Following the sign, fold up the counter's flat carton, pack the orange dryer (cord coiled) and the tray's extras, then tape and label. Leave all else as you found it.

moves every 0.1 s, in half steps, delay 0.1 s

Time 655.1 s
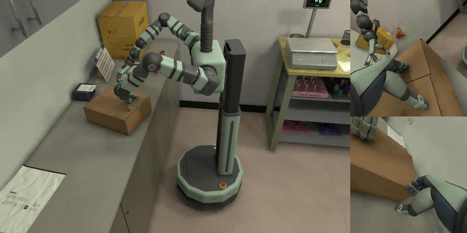C540 R398739628493598484418485445046t513510605i518568605m503569605r490569602e472660686 L415739566499600504496504400081t512513602i518411604m503409605r489410602e460648524

R529548594489514511500 Lt503489503
R531546593489514511500
R533542595490512508500 Lt503490503
R538538595493512505500 Lt503490502m500501501
R540532594495512504500 Lt503491502
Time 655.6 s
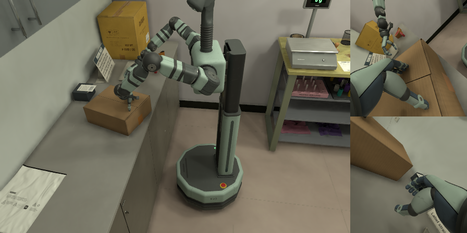C540 R405750653481595475414472457046t513510605i518568605m503569605r490569602e489673701 L415739566499600504496504400081t512513602i518411604m503409605r489410602e460648524

R541526593499510503500
R542522595500510500500 Lt502493502
R544516594503510497500 Lt502494501m500502501
R548512595504508494500
R551506589506508493500e579558508 Lm500501500
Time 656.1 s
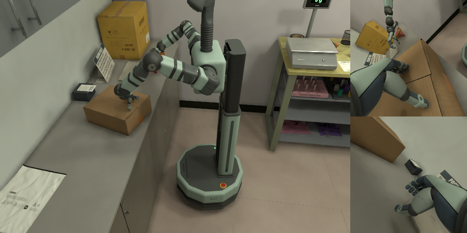C540 R416757679478595477411470466046t513510605i518568605m503569605r490569602e508683709 L415739566499600504496504400081t513512602i518411604m503410605r489410602e460648524

R552500589507508491500e563552500
R556496592510508487500 Lm501501500
R552490589512506486500
R555490590513506486500
R554484588513506486500 Lt501495501
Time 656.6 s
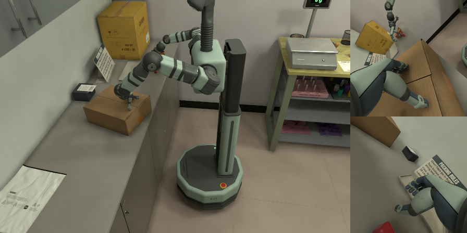C540 R430758703484598485406480471046t513510605i518568605m503569605r490569602e524695709 L415739566499600504496504400081t513512602i518411604m503411605r489410602e460648524

R554480588515508483500
R552480582516506482500
R544482568513504486500
R534486549511504489500
R517492525506502493500
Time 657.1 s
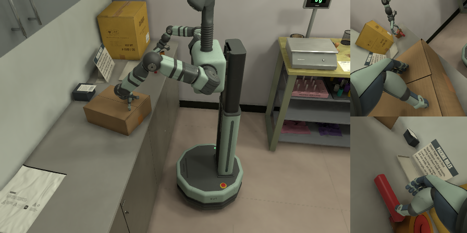C540 R444753727498600498403497475046t513510605i518568605m503569605r490569602e527693709 L415739566499600504496504400081t513512602i518411604m503411605r489410602e460648524

hold
Lt500495501
R501498497
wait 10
Lt499494501m501500500
hold
hold
hold
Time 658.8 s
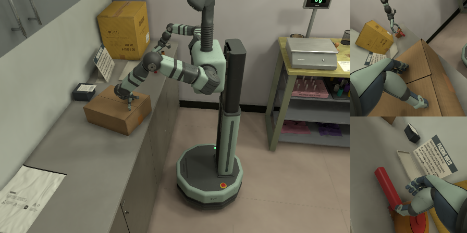C540 R445752729500600500403500475046t513510605i518568605m503569605r490569602e527692709 L415739566499600504497504400081t513511602i518411604m504410605r489410602e460648524

hold
hold
hold
hold
hold
hold
Lm500501501
hold
hold
hold
hold
hold
hold
hold
Lm500501500
hold
hold
hold
Lm501501500
hold
hold
hold
hold
hold
hold
hold
hold
hold
hold
hold
Lm500501501
hold
hold
hold
hold
hold
Lm501502501
hold
hold
hold
Lm501501500
hold
hold
hold
hold
hold
Lm500501500
hold
hold
hold
hold
hold
hold
hold
hold
Lm501502501
hold
hold
hold
hold
hold
hold
hold
Lm500502500
hold
hold
hold
hold
hold
hold
hold
hold
hold
hold
Lm501502501
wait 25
Lm500501500
hold
hold
hold
hold
hold
hold
hold
R499520498 Lm501502501
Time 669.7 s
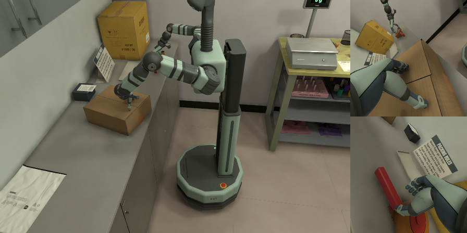C540 R445752729500600500403500475046t513510605i518568605m503569605r490569602e527692709 L415739566499600504496504400081t512512602i518411604m503410605r489410602e460648524

R497542499
R498552501
R497550499
R499542498
R501536497
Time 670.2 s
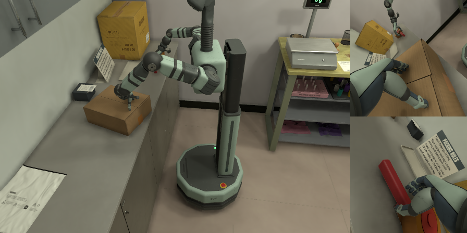C540 R445763729500600500403500475046t513510605i518568605m503569605r490569602e525692709 L415739566499600504497504400081t513512602i518411604m503410605r489410602e460648524

R502532499
R502530499
R500524500
R501518497
L503512501
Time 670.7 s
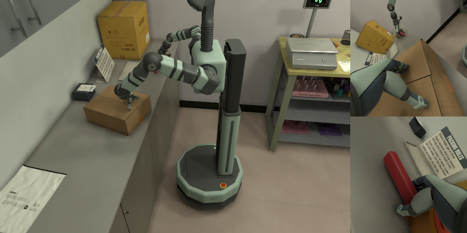C540 R444770729499600500403499475047t513509604i518568605m503569605r490567602e522692709 L415739566499600504497504400081t512511602i518411604m503410605r489410602e460648524

Rr499503501 Lt501495501
R506514500
Rr500504501
Rt501502500r500505501
hold
R506508500t500504500i500497500m500497500r500498501
R506492500t500506500i500495500m500495500r500496500 Lt502495501m500502500
R506484498i500495500
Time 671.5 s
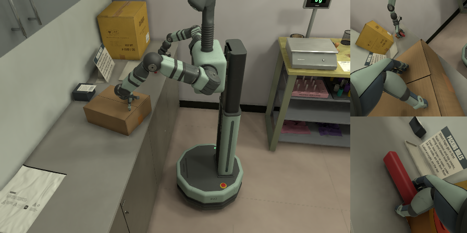C540 R444770729499600501403499475046t512509604i518568605m503568605r490567602e522691709 L415739566499600504496504400081t512511602i518411604m504410605r489410602e460648524

Rt500505500i500495500m500495500r500495500
R503492497t500504500i500495500m500495500r500495500 Lm499500501
Rt500504500i500495500m500495500
Rt500504500i500495500m500495500r500495500 Lm499499501
Rt500504500i500495500m500495500r500495500 Lt501495501
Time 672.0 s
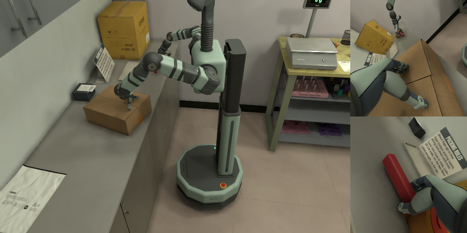C540 R445768729500600500403500475031t513517604i518560605m503560605r490560602e524692709 L415739567499600504496504400081t513511602i518411604m504411605r489410602e460648524

Rt500504500i500495500m500495500r500495500 Lm498499500
Rt500504500i500501500m500495500r500495500
Rt500504500i500502500m500495500r500495500
Rt500499500m500495500r500495500
Rm500495500r500495500
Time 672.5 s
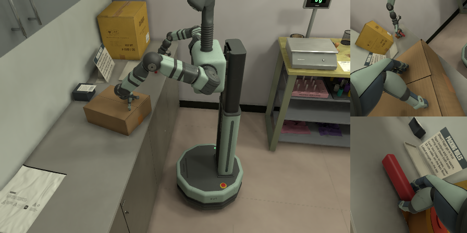C540 R445768729500600500403500475022t513521605i518558605m503553605r490552602e524692709 L415739566499600504496504400081t512511602i518411604m503411606r489410602e460648524

Rt501518495i500489498m500495498r500499500 Lm499499500
Rt504538482i499478492m501491495
Rt508549467i499471486m501487492
R500498500t507546469m501485492
Ri500471485m500483491r500498500 Lm500499500
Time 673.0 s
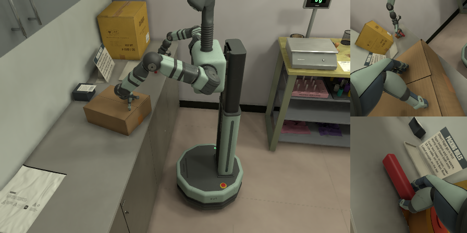C540 R445768729500600500403500475016t514525604i517556605m504552605r490550602e524692709 L415739567499600504496504400081t512511602i518411604m503411605r489410602e460648524

Rt505544470i500470485
hold
Rr501493497
R498498496
Lm500499499
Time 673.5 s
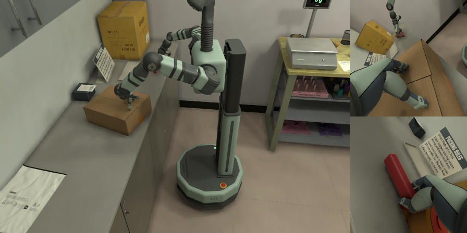C540 R445768729500600500403500475015t515526604i516556605m500550605r490547602e523692709 L415739567499600504496504400081t513511602i518411604m503410605r489410602e460648524

hold
hold
Lm500499500
Rt503544470r500496498
Lm500499501
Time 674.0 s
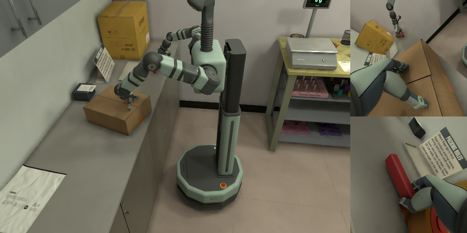C540 R444768729500600500403500475015t515526604i516556605m500550605r490546601e523692709 L415739567499600504496504400081t513511602i518411604m503410604r489410602e460648524

R499492498498500501500
R497478497492502508500m504484491r501497499
R493462494485504515500
R494448492476508521500
R493440488473508522500t500544470m498483491
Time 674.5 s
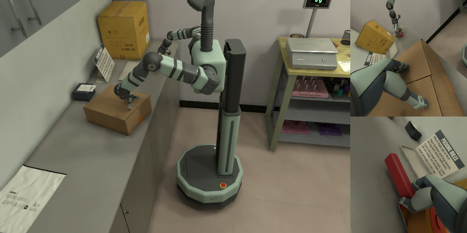C540 R443763728493599492403491478015t517525604i517555605m507551605r490547602e527694709 L415739567499600504496504400081t513511602i518411604m503410605r489410602e460648524

R496438484471508523500
R499440481471508525500e531532491
R503442481471510525500
R504446483471510525500i499472485r501494497
R506448484471508525500
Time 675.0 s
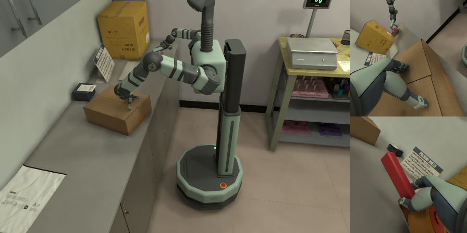C540 R442748724471590468406467491015t515525604i517555605m508552606r490548602e535701706 L415739567499600504496504400081t513511602i518411604m503410605r489410602e460648524

R510452487471508525500
R513454495471508525500
R516456502470508526500
R518458512471510525500
R522464521471510523500
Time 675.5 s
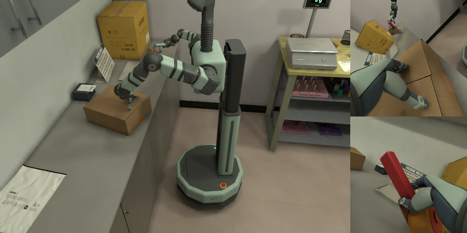C540 R444737722452573451414449508015t515525604i518554605m508552606r490549602e540708703 L415739567499600504496504400081t513511602i518411604m503410605r489410602e460648524

R525466529471508525500i498473487m496482490r500492497
R527470534471508525500
R530474540471510525500
R531478543473510524500
R534482544473508524500r501494497
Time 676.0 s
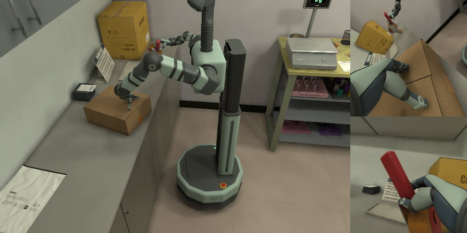C540 R450728730435546440428437530016t515525604i519554605m509552606r489548602e541714700 L415739567499600504496504400081t513511602i518411604m503410605r489410602e460648524

R536484545473508524500
R536488545471510523500m496481489
R536492544471510523500
R534492540473510524500r501492497
R522480532477504518500i499472486m500482490r502492496
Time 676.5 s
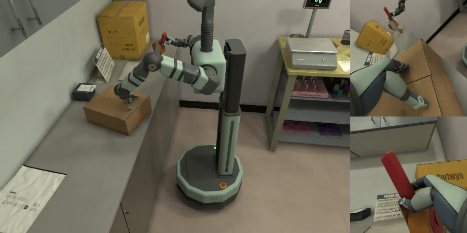C540 R459724742423514438446434552015t514525604i518554605m504551605r489548602e538717700 L415739567499600504496504400081t513511602i518411604m503410605r489410602e460648524

R500448515484494504500e478476516
R476414499493484494500m501483491r501494497
R462398488499480487500
R458394483501478487500t501545470i500471485m501484491r500496499
R457394479499480487500
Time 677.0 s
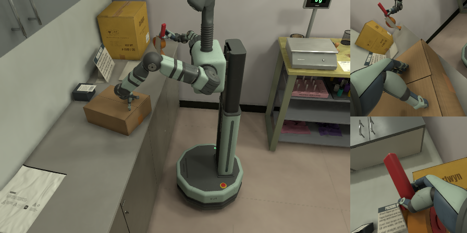C540 R457709746427504432444440557015t515525604i517555605m504551605r490546601e533711704 L415739567499600504496504400081t513511602i518411604m503410605r489410602e460648524

R454396478499480487500
R452398474499480487500
R451398471500480489500
R451402466498482490500 Lt500495501
R450404463498482490500
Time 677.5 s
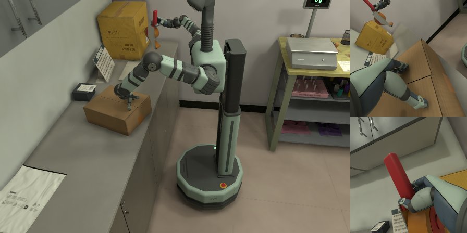C540 R445683740442511419427449546015t514525604i517555605m502550605r490547602e525694709 L415739567499600504496504400081t513511602i518411604m503410605r489410602e460648524

R446406460496482491500e432418498
R444410454496482491500t501545470e430420493
R444414450497484493500e446440490
R444420443498486494500e456456488
R441428438498486494500
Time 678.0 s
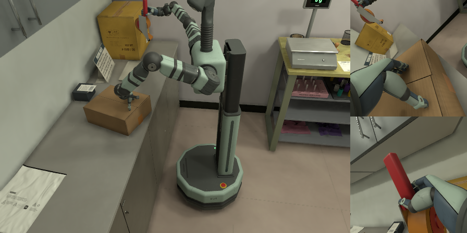C540 R431660729457512411416458535015t513525604i517555605m502550605r490547602e510675709 L415739567500600504496504400081t513511602i518411604m504410605r489410602e460648524

R438432431498486494500
R438440424497488497500 Lm500500499
R439450422496490500500
R444464424497492499500t501545471r501494497
R449470424498494501500e466520492 Lm500500501
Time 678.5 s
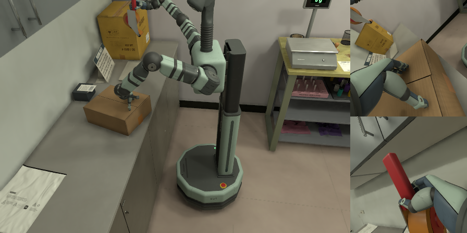C540 R415645711468511406411463526015t513525604i517555605m501551605r490548602e499669705 L415739567499600504496504400081t513511602i518411604m503410604r489410602e460648524

R449476420497496503500e478542499
R449480415497498503500e482550503
R449488409497498503500e487542501
R449494404496498506500i499473486r501492497e490534498
R448504402496500506500e487528495
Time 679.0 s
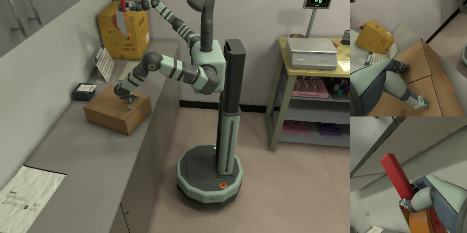C540 R400640690472508404410463523015t511524604i517554605m501551605r490548602e493677704 L415739567499600504496504400081t513511602i518411604m503410605r489410602e460648524

R449510400498502505500e484518492
R451516399498504505500i498475487e482512493
R454522402499504507500e478508490 Lm500500501
R457528403499504507500
R457530403499504507500
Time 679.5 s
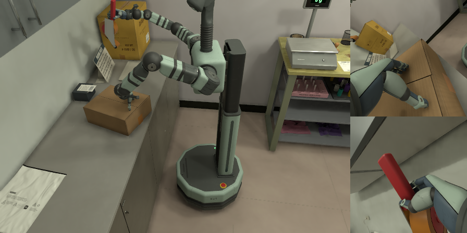C540 R387644665470504405412460526016t510524604i518553604m502551605r490549602e489682702 L415739567499600504496504400081t513511602i518411604m503410605r489410602e460648524

R459536402499506507500
R460538404499506507500t505546470
R462540405500506506500
R464544404500506506500
R466546404500508506500 Lm500500499
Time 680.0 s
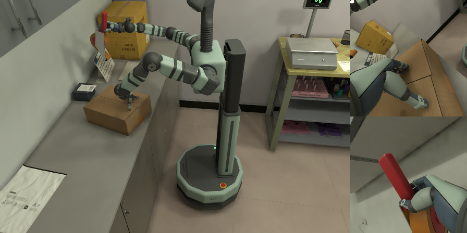C540 R375655638465501406415456531016t511524604i518553604m502550605r490548602e476689694 L415739567499600504496504400081t513511602i518411604m504410606r489410602e460648524

R467548405500508504500e449538450 Lt499495500
R467550405502508504500
R468550407502508504500
R469552407502508506500 Lt499494502m499501501
R472554408502508504500
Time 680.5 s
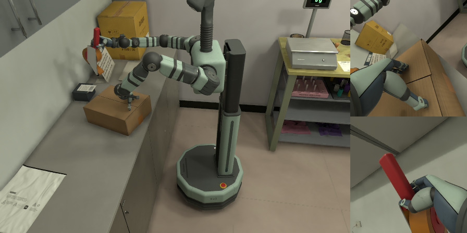C540 R367668616459500409419454536016t511524604i518553604m502550605r490548602e467696684 L415739566500600504496504400081t513511601i518411604m504410604r489410602e460648525

R475548419502506504500 Lt499493502
R481538434501506502500 Lt499492502
R490520461501504502500
R497506484 Lt499493501m500501500
Lt499494501
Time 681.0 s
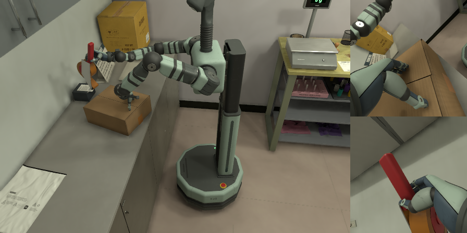C540 R361679597455500411422453540016t511524604i518553604m502550605r490548602e459702670 L415739566500600504496504400081t513511602i518411604m503410605r489410602e461647525

hold
hold
Lm500502501
hold
Lt499495501
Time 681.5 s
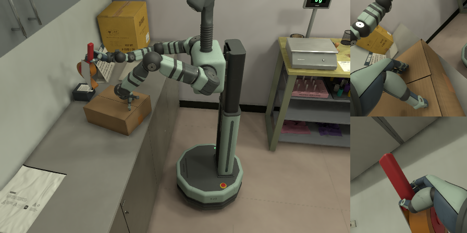C540 R360679597454500411422452540016t511524604i518553604m502550605r490548602e458702670 L415739566500600504496504400081t513511602i518411604m503410605r489410602e461648525

R503498501
hold
Lt499495500m500502501
hold
hold
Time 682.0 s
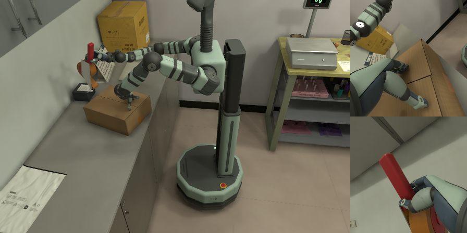C540 R361679598454500411422452540016t511524604i518553604m502550605r490548602e459702670 L415739566499600504496504400081t513511602i518411604m503410605r489410602e461648525

Rt505547470r501492496 Lt500494501
hold
Lt500493502m500503500
hold
hold
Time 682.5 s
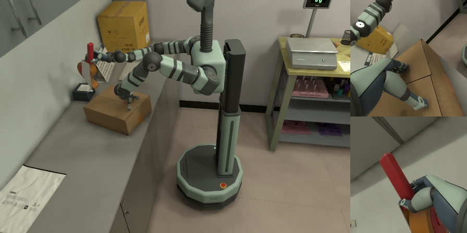C540 R361679597455500411422452540016t512524604i518553604m502550605r490548602e459702670 L415739566499600504496504400081t513511602i518411604m503410605r489410602e460648525

hold
hold
hold
hold
hold
Lm500503501
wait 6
Rt506546470m503483491r500493497 Lm500504501
hold
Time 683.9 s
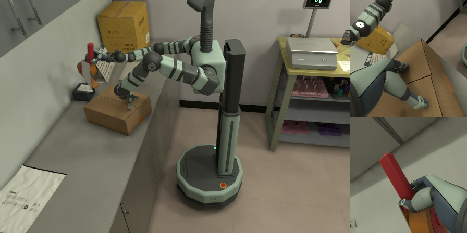C540 R361679597455500411422452540016t512524604i518553604m502550605r490548602e459702670 L415739566499600504496504400081t513511602i518411604m503410605r489410602e460648525

hold
Rt505547469m504484491
Lt499493501
Ri499474487r501496498
hold
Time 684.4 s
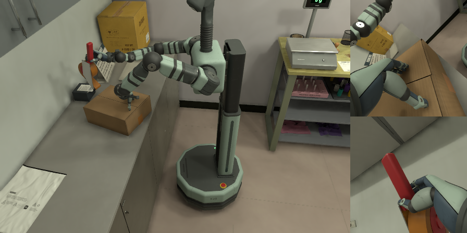C540 R361679597454500411422452540015t514523604i517553604m502549604r489546601e459702670 L415739566499600504496504400081t513511602i518411604m503410605r489410602e460648525

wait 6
Lm501505501
hold
hold
hold
Rt503547469m502485492 Lm500505501
hold
hold
Rt503547468m504484490
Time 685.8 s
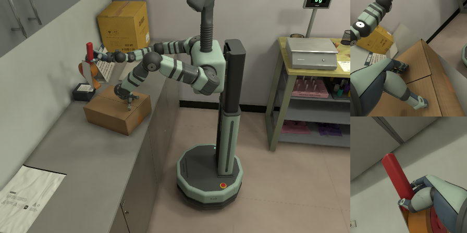C540 R361679597455500411422452540015t513523604i517553604m500549604r489546601e459702670 L415739566499600504496504400081t513511602i518411604m504410605r489410602e461648525

hold
hold
Rt502547469i499475488m500485492
hold
hold
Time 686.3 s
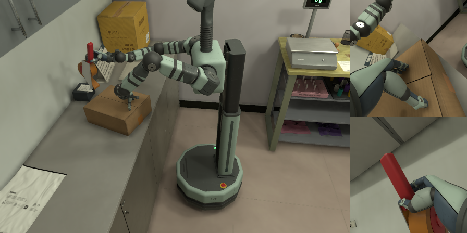C540 R361679597455500411422452540016t512523604i517553605m502550604r489547601e459702670 L415739566499600504496504400081t513511602i518411604m504410605r489410602e461648525

Ri499474487m503483491
hold
hold
hold
Rm501484491
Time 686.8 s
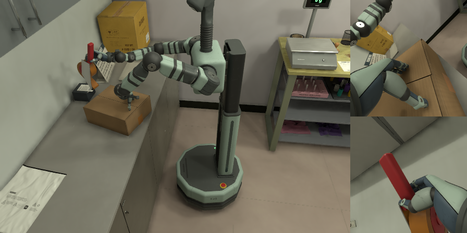C540 R361679597454500411422452540016t512523604i518553605m503550605r489548601e459702670 L415739566499600504496504400081t513511602i518411604m504410605r489410602e461648525

hold
hold
Rt504547469i498475488m499485492
hold
hold
